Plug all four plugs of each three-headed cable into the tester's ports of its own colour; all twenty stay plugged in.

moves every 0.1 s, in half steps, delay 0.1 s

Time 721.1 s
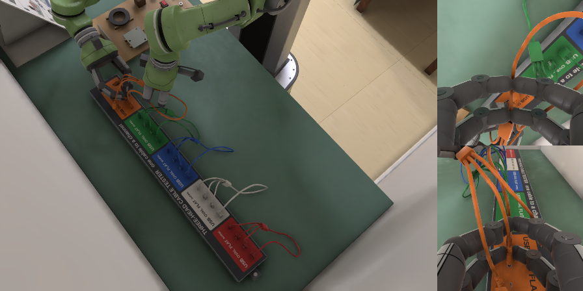C569 R454728375555538426421496439000t518499644i518507645m482506646r482491645e468678475 L478713369485599503478500402000t518508632i518495632m482494632r482507632e542672417

hold
R503500502
hold
hold
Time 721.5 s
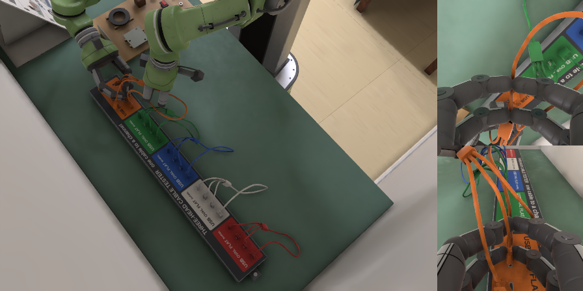C569 R454728375555538426421496439000t518499644i518507645m482506646r482491645e468678475 L478713369485599503478500402000t518508632i518495632m482494632r482507632e542672417

hold
hold
R502498501
R500498500
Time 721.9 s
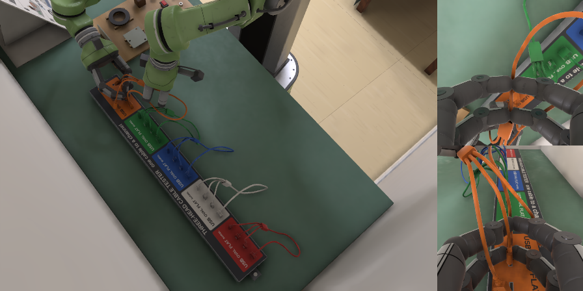C569 R454728375555538426421496439000t518499644i518507645m482506646r482491645e468678475 L478713369485599503478500402000t518508632i518495632m482494632r482507632e542672417

hold
hold
hold
hold
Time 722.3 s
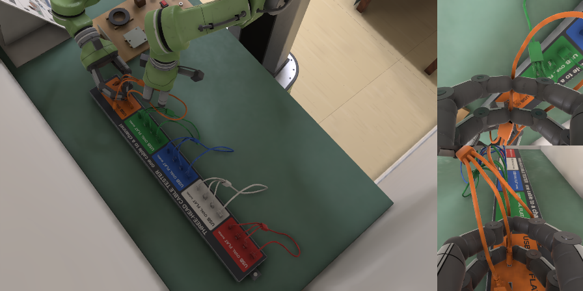C569 R453728375555538426421496439000t518499644i518507645m482506646r482491645e468678475 L478713369485599503478500402000t518508632i518495632m482494632r482507632e542672417

hold
R502500501
R502502501
R503502502
R503504502
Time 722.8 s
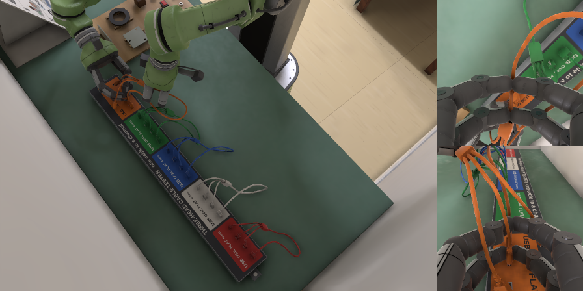C569 R454728375555538426421496439000t518499644i518507645m482506646r482491645e468678475 L478713369485599503478500402000t518508632i518495632m482494632r482507632e542672417

R503506502
R503506502
R503506502
hold
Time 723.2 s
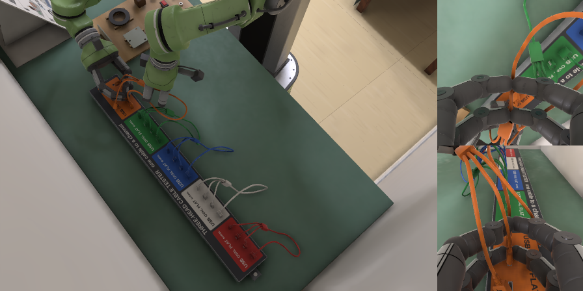C569 R454728375555538426421496439000t518499644i518507645m482506646r482491645e468678475 L478713369485599503478500402000t518508632i518495632m482494632r482507632e542672417

hold
R503508502 Lt500489493m500516489
R503510502 Lr500484490
R505514504
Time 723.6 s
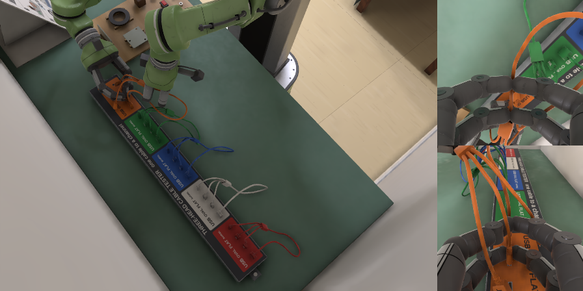C569 R454729374555538426421496439000t518499644i518507645m482506646r482491645e467678475 L478713369485599503478500402000t518508632i518495632m482494632r482507632e542672417

R505516504 Lt500489492i500517488m500517489r500484489
R505518504 Lm500517488r500483489
R504520505r500552448 Lt500488492m500518488
Li500518487r500483488
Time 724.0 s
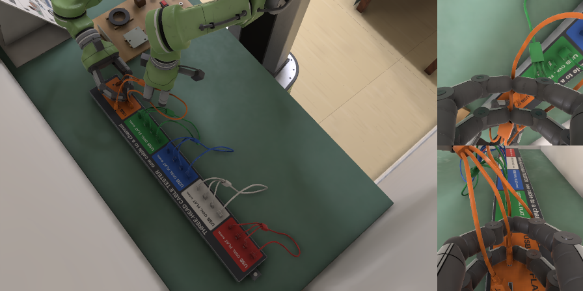C569 R454729374555538426421495439000t518499644i518507645m482506646r482491645e467678474 L478712369485599503478500402000t518508632i518495632m482494632r482507632e542672417

Lr500482488
Lt500488491m500519487
Li500519486r500482487
Lt500487491m500520486r500481487
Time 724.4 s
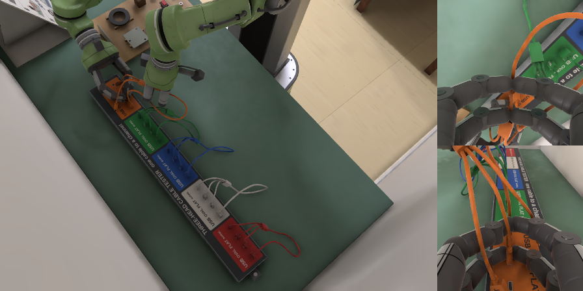C569 R454729374555538426421495439000t518499644i518507645m482506646r482491645e467678474 L478712369485599503478500402000t518508632i518495632m482494632r482507632e542672417

R504518505
R505520506
R505524506
hold
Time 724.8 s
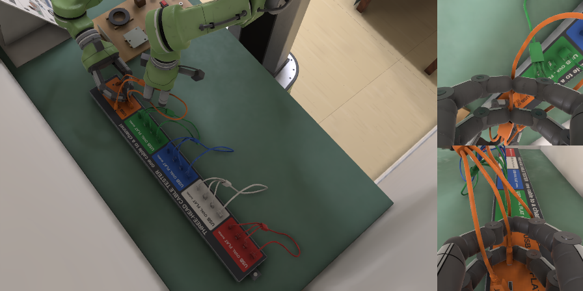C569 R454730374555538426421495439000t518499644i518507645m482507646r482491645e467678474 L478712369485599503478500402000t518508632i518495632m482494632r482507632e542672417

R504520505 Li500520485r500481486
Lt500486490m500520485r500480486
Lm500521485
L500500500i500521484r500480485
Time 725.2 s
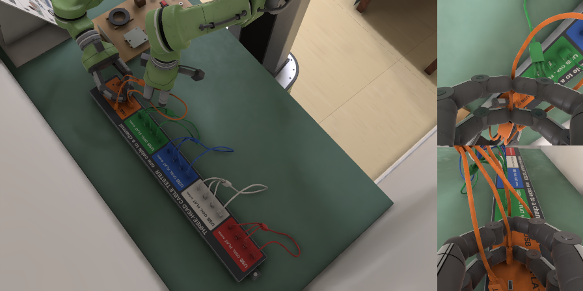C569 R454730374555538426421495439000t518499644i518507645m482506646r482491645e467678474 L478712369485599503478500402000t518508632i518495632m482494632r482507631e542672417

Lr500479485
R505518506 Lt500485489i500522483m500522484r500479484
R504512505
R502506504
R502502504
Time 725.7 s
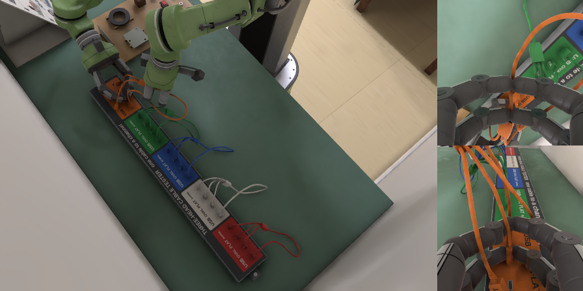C569 R454730374555538426421496439000t518499644i518507645m482506646r482491645e467678474 L478713369485599503478500402000t518508632i518495632m482494632r482507631e542672417

R502500504
R502498504
Lt500489492i500517488m500517488r500483489
Lt500492495i500512492m500512493r500489493
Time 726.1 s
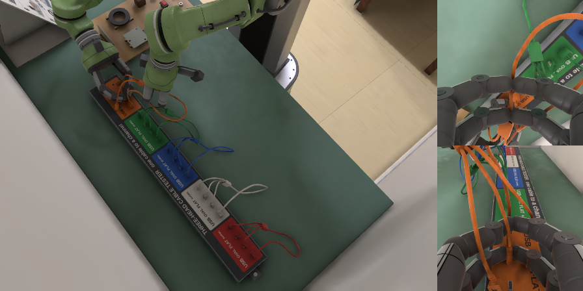C569 R454730374555538426421496439000t518499644i518507645m482506646r482491645e467678474 L478713369485599503478500402000t518508632i518495632m482494632r482507631e542672417

hold
Rt500524484i500459468m500457465r500542468
Rt500491500i500494495m500491493r500508493
Rt500469504i500524505m500511498r500489498 Lm500513492r500488492
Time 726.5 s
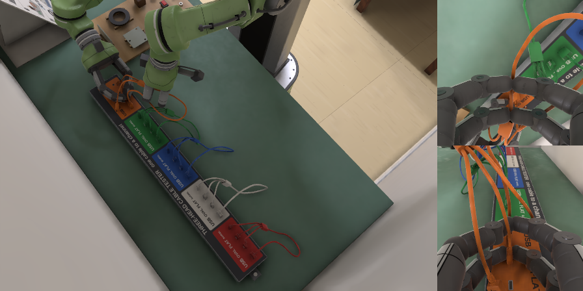C569 R454730374555538426421496439000t518498644i518507645m482507646r482491645e468678475 L478713369485599503478500402000t518508632i518495632m482494632r482507632e542672417

R502500501t500469503m500511498r500489498 Li500513492r500487492
Rt500466501i500527506m500512497r500489497 Lt500491494i500513491
Rt500479499i500523501m500517501r500482501 Li500514491m500514491
Ri500521499m500513502r500489503 Lr500486491
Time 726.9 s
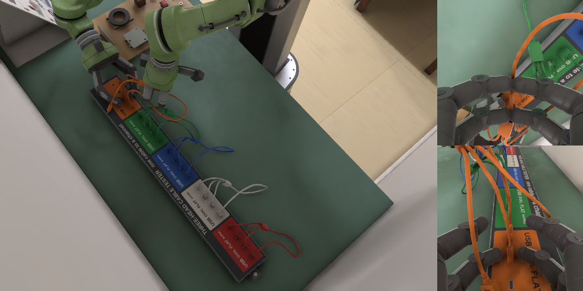C569 R454730375555538426421496439053t518462647i518530650m482518643r482481642e467678474 L478713369485599503478500402000t518508632i518495632m482494632r482507632e542672417

Ri500520497m500508503r500493504 Li500514490
Ri500518497m500502502r500500503 Lt500490493i500515490m500515490
Lr500485490
Li500516489m500516490
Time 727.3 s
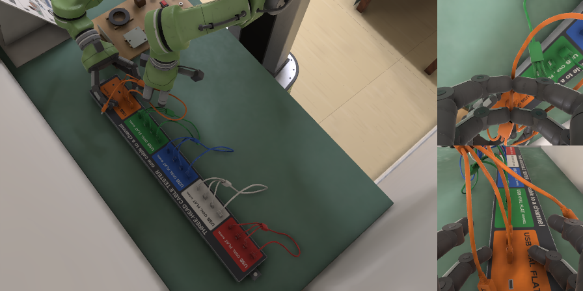C569 R454730374555538426421496439083t518454647i518553648m482528646r482471646e467678474 L478713369485599503478500402000t518508632i518495632m482494632r482507632e542672417

Lt500489493r500484490
Lm500516489r500484489
Lt500489492i500517488m500517489
R500498503 Lm500517488r500483488
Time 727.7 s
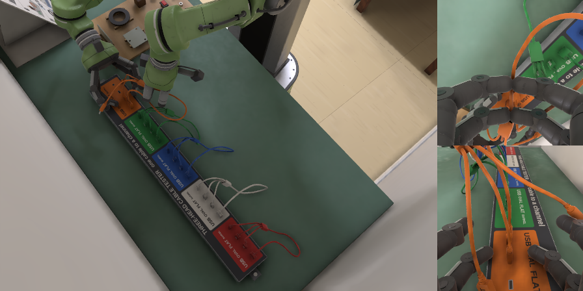C569 R454730374555538426421496439087t518454647i518557647m482528646r482472646e467678474 L478713369485599503478500402000t518508632i518495632m482494632r482507632e542672417

R495496511 Lt500488492m500518488
R489494519 Li500518487r500482488
R485494524 Lt500488491m500518487
R481492526 L499498502500498503500i500519486m500519487r500482487
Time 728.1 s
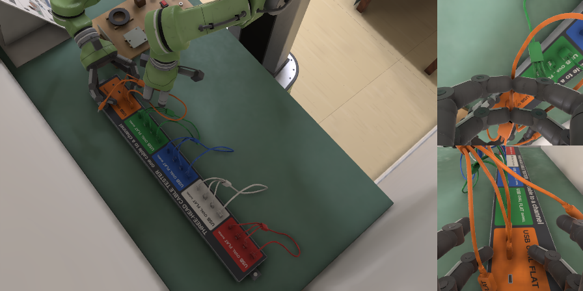C569 R452730377555538426421496439087t518454647i518557647m482528646r482472646e467678476 L478713369485599503478500402000t518508632i518495632m482494632r482507632e542672417

R479492529 L487494501500484503500t500487491r500481487
R478492531 L474490501500470500500m500519486
R475492531500502500500 L473490510500462500500t500489492i500517488m500517488r500483489
R473490530 L479492519500460500500t500492495i500512493m500512493r500489493
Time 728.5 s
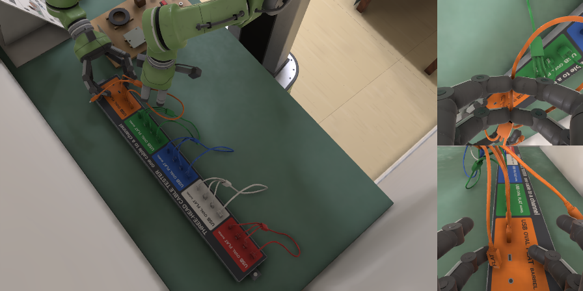C569 R447728382555538426421496439087t518454647i518557647m482528646r482472646e466678479 L474711369485599501492500400000t518508632i518495632m482494632r482507632e540671417

R472488529500506500500 L483496527500460500500
R472484524503510500500 L483494527500460500500t500491494i500514491m500514491r500487491
R474484516503514500500 L482494529500460500500t500489493i500516489m500516490r500484490
R475484507503514500500 L482494529500460500500t500488492i500518487m500518488r500483488
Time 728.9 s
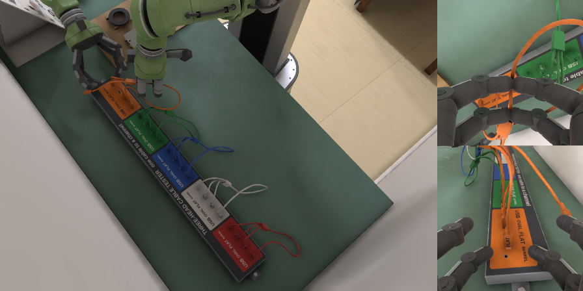C569 R441726388551539423418497443087t518454647i518557647m482528646r482472646e466678483 L470711374485599497521500402000t518508632i518495632m482494632r482507632e538673420

R477486501503514500500 L481496526502460501500t500487490i500519485m500519486r500481486
R478484496503514500500 L481496526502460501500t500486490i500521484m500521485r500479485
R479486495503514500500 L481498526500460500500t500485489i500522483m500522484r500478484
R478486489503514500500 L482498529500460500500
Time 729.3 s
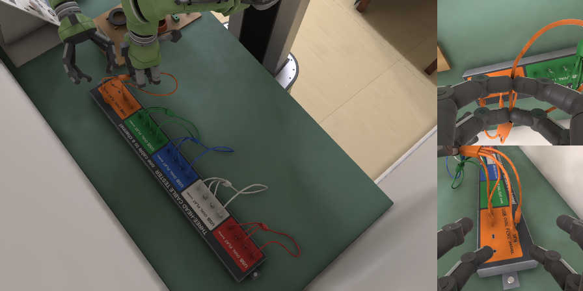C569 R435723387543540420412499452087t518454647i518557647m482528646r482472646e467678484 L465710379487599493548501412000t518508632i518495632m482494632r482507632e535674423

R479488485502516501500 L480496527499460502500
R479490482502516501500 L481496526499460502500
R480492480503514500500 L479496525500460500500
R481490481503514500500 L481498523502464501500
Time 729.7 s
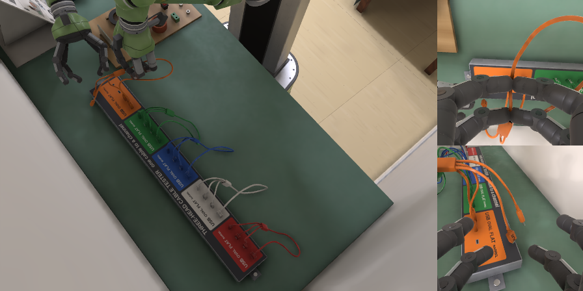C569 R430721384535542416408499461088t518454647i518557647m482528646r482472646e467678483 L461710384489599489571500430000t518508632i518495632m482494632r482507632e532674425

R488494489 L488498516502476501500
hold
Lt501487490i500520485m500520486r500481486
Lt500491494i500514491m500514491r500486491
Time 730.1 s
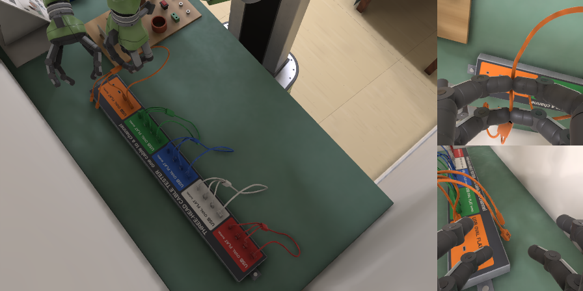C569 R427720382531543415406500466088t518454647i518557647m482528646r482472646e467677483 L459710387491599488581500441000t518508632i518495632m482494632r482507632e530673426

L503498500t500492495i500512493m500512493r500489493
hold
Li500512492m500513492r500488492
Lt500491494i500513491r500487492
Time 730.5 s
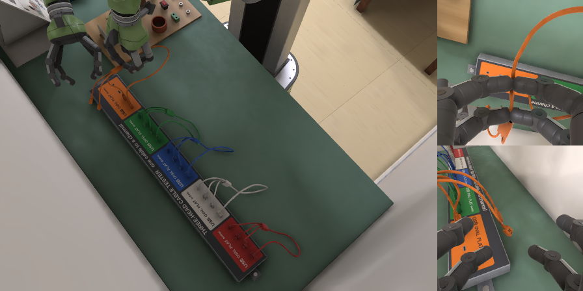C569 R427720382531543415406500466088t518454647i518557647m482528646r482472646e467677483 L459710387491599488580501441000t518509632i518495632m482494632r482507632e530673426

hold
Li500514491m500514491r500487491
R506498499499502502500t500503500i500498499m500498500r500502500 Lr500486491
R514504491489508509500t500509500i500493499m500497500r500503500 Lt500490493i500515490m500515490r500486490
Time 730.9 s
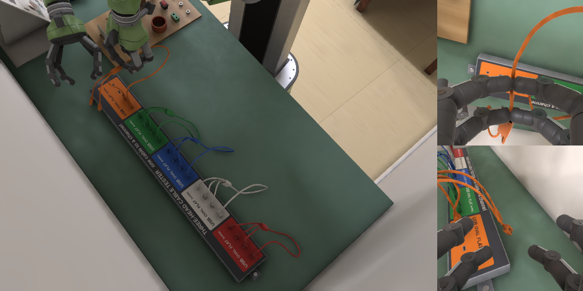C569 R427720382530543415406500466087t518454647i518557647m482528646r482472646e467678483 L459710387491599488580501440000t518509632i518495632m482494632r482507632e530673426

R527512483478516516500t500512500i500489500 Lr500485490
R534520478475520521500t500512500i500487500 Li500515489
R530518472473520523500t500512500i500487500 Li500516489
R522518467476516519500t500510500i500488500 Lt500489493m500516489r500484489
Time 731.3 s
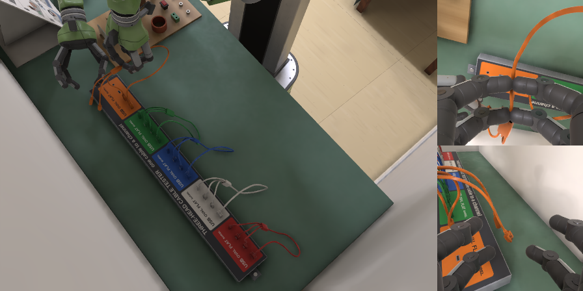C569 R432723378517533407404485477063t518467647i518546646m482525646r482475646e477684488 L459710387491599488580501440000t518508632i518495632m482494632r482507632e530673426

R513516465481514516500t500505500i500488500 Lt500489492i500516488
R505510476489508509500t500503500i500488500 Li500517488m500517488
R501502491495504504500i500488500 Lr500483488
Rt500506498i500495499m500493498r500507498 Lt500488492
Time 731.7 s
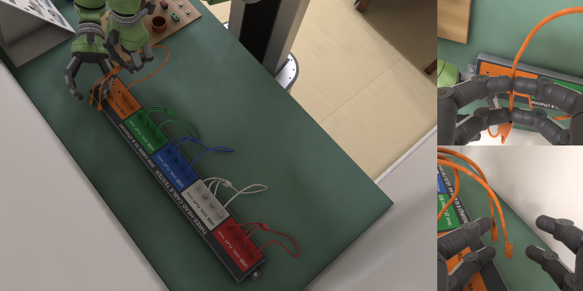C569 R433726372507523403404474487041t518474647i518532646m482525646r482475646e479687487 L459710387491599488580501440000t518508632i518495632m482494632r482507632e530673426

Rt500518494i500479493m500475491r500525491 Li500518487m500518488r500482488
R503498502t500499500i500497500m500500501r500499500 Lt500488491m500518487r500482487
Rr500493502 Li500519486m500519487
Rt500490503 Lt500487491r500481487
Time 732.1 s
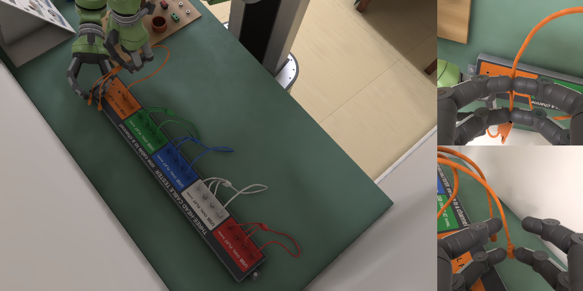C569 R433725372506523403404474488021t518483644i518519644m482514644r482486643e479687487 L459710387491599488580501440000t518508632i518495632m482494632r482507632e530673426

Rm500507501 Lm500519486r500481486
Li500520485m500520486
Lr500480486
Lt500486490m500520485r500480485
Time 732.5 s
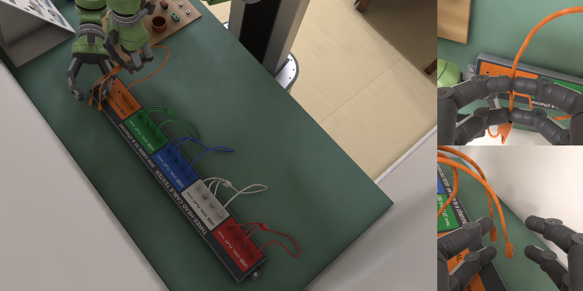C569 R433726372506523403404474488033t518476646i518524646m482524646r482476646e479687487 L459710387491599488580501440000t518508632i518495632m482494632r482507632e530673426

R504498498t500504500i500496500m500495500r500504500 Li500521484m500521485
R505498494m500496500 Lr500479485
R503500492t500504500i500496500m500496500r500504500 Lt501485489m500521484r500479484
Rt500504500i500496500m500495500r500504500 Li500522483m500522484
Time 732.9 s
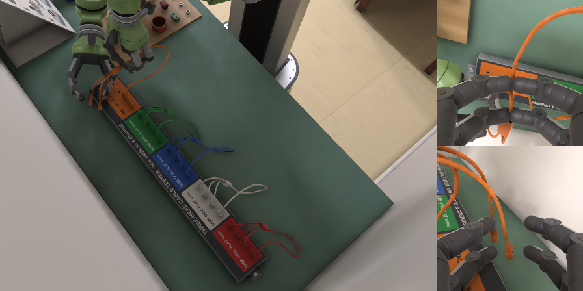C569 R434726371506523403404474488026t518479646i518521646m482521646r482479646e479687486 L459710387491599488580501440000t518508632i518495632m482494632r482507632e530673426

R503498500t500504500i500496500r500504500
Rt500504500i500496500m500496500r500504500 Lt500485489
Rt500504500i500496500m500495500r500504500
Rt500504500i500496500r500504500
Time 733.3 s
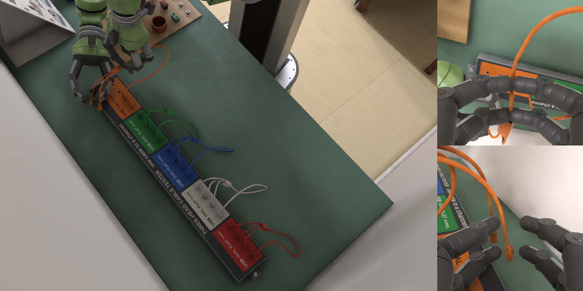C569 R434726371506523403404474488017t518484646i518517646m482517646r482483646e479687486 L459710387491599488580501440000t518508632i518495632m482494632r482507632e530673426

Rt500504500i500496500m500495500r500504500
Rt500504500i500496500m500495500r500504500
Rt500504500i500496500m500495500r500504500
Rt500504500i500496500m500495500r500504500
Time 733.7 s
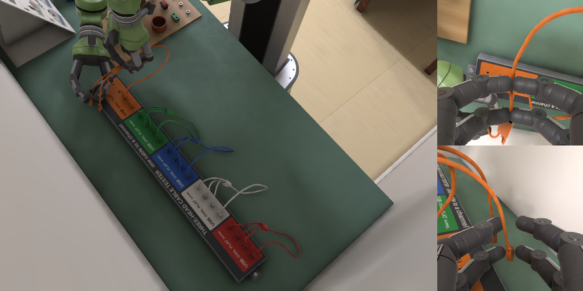C569 R434726371506523403404474488008t518489646i518513646m482511647r482487646e479687486 L459710387491599488580501440000t518508632i518495632m482494632r482507632e530673426

Rt500504500i500496500m500495500r500505500
Rt500504500i500496500m500500499r500499500
Rt500504500i500496500m500500499
Ri500495500r500499499
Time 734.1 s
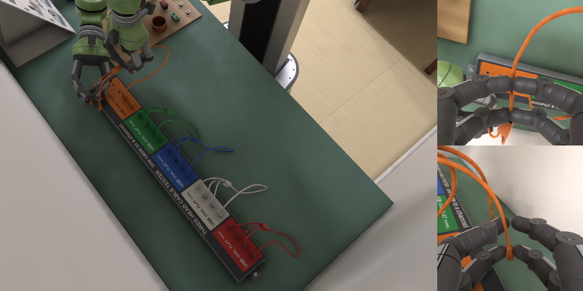C569 R434726371506523403404474488000t518493646i518508646m482510647r482488647e479687486 L459710387491599488580501440000t518508632i518495632m482494632r482507632e530673426

Rt500505497i500492496m500489496r500511496
Rt500519488i500472482m500468482r500532482
Rt500512493i500481489m500478489r500522490
Rt500505498i500492496m500489496r500511496
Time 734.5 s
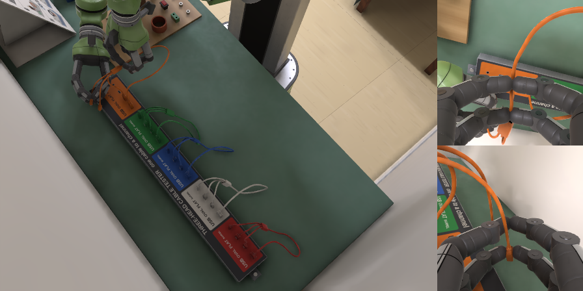C569 R434726371506523403404474488000t518496645i518506645m482508646r482490646e479687486 L459710387491599488580501440000t518508632i518495632m482494632r482507632e530673426

Rt500499500i500499499m500495499r500505499
Ri500499499
Rm500494498
R503498502500498500500 L502498497498504499500
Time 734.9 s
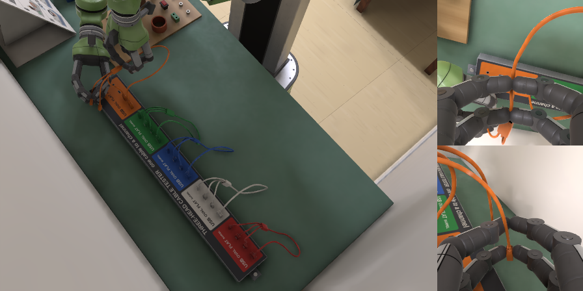C569 R434726371506523403404474488000t518493646i518507646m482509647r482489647e479687486 L459710387491599488580501440000t518508632i518495632m482494632r482507632e530673426

R504496508504492498500 L505498486498516499500
R506494512508486496500 L506498475499530502500
R508492516512482494500 L508500469500538503500
R508492516512480494500t500502499 L510500470500540500500t500489492i500517488m500517489r500484489
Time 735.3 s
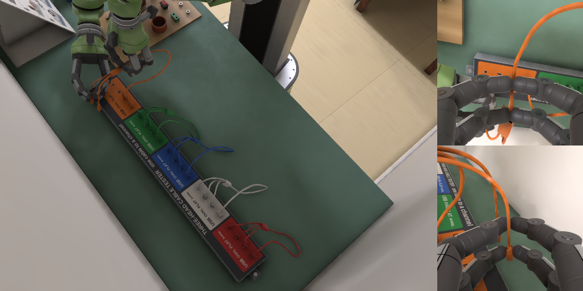C569 R435725372513526404405476481000t518493646i518507646m482509647r482489647e477685486 L459710383489599489571500430000t518508632i518495632m482494632r482507632e531673424

R508494516512480494500 L510500473500540500500t500492495i500512493m500512493r500489493
R508492516512482494500 L509500474499540502500
R510494517512482494500i500497499 L509500477499540502500
R511494515511480495500 L511500478500540500500i500512492
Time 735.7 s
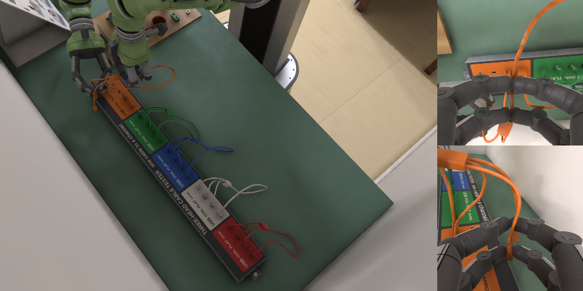C569 R436724376527533410407483466000t518494646i518507646m482509647r482489647e473682484 L460710377486599493548500412000t518509632i518495632m482494632r482507632e532672420

R513496512511480495500 L511500481500540500500
R515496511512480494500 L511500481499540502500
R517498510512482494500 L512502484499540502500
R519496511512482494500 L515502486500538500500
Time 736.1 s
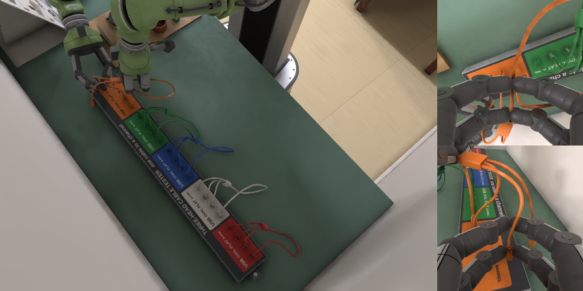C569 R439724378540539417412490453000t518494646i518507646m482509647r482489647e468679481 L462711373484599497521500402000t518509632i518495632m482494632r482507632e533671418

R523498509512480494500 L517502490500538500500
R524500508512480494500 L520502493498538499500
R526504504509482494500 L524504495498540499500
R529506501508484496500 L528504498500540500500
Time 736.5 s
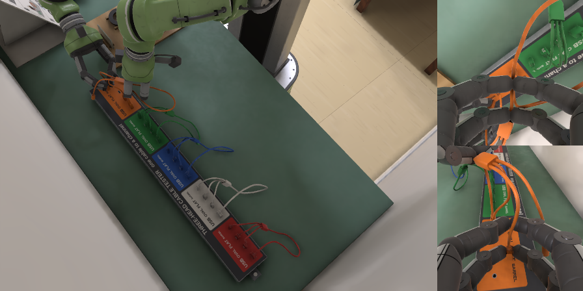C569 R444725380552543427419498441000t518494646i518507646m482509647r482489647e465676477 L466711371485599501493500400000t518509632i518495632m482494632r482507632e535670416

R527506497507488498500 L534504500500536500500
R522504497506492499500t500520489i500472483m500469481r500531482 L533502502500530500500
R514502498t500534475i500455461m500452458r500549459 L522502504500518500500
Rt500539466i500450446m500447442r500554444
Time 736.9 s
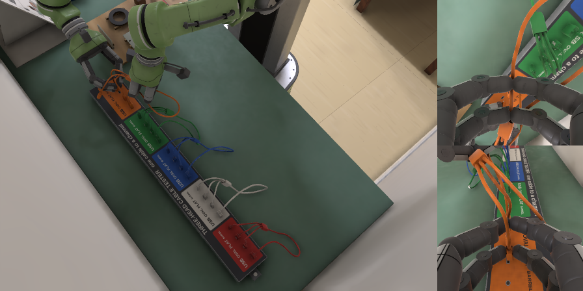C569 R449726380559545433424502435000t518495645i518505645m482508647r482490646e464675474 L472712371485599505469500405000t518509632i518495632m482494632r482507632e538671416

Ri500450447m500447443r500553445 Lm500512492r500488492
Rt500537467m500447444r500552446
Rt500537468i500450448m500448445r500552447 L502498501t500491494i500513491m500513492r500487492
Rt500536469 Lm500513491r500487491
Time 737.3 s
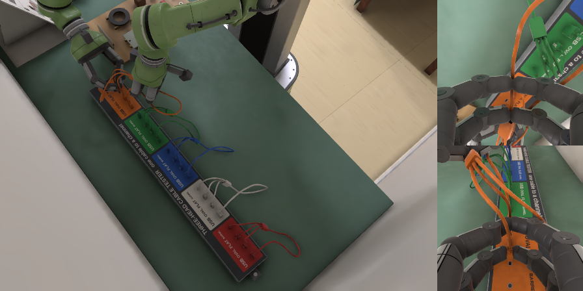C569 R449726380559545433424502435000t518497644i518506645m482508646r482492645e464675474 L472713371485599505469500405000t518509632i518495632m482494632r482507632e538671416

R503498502 Li500514491m500514491r500486491
Lt500490493i500514490
Lm500515490
Li500515490r500485490
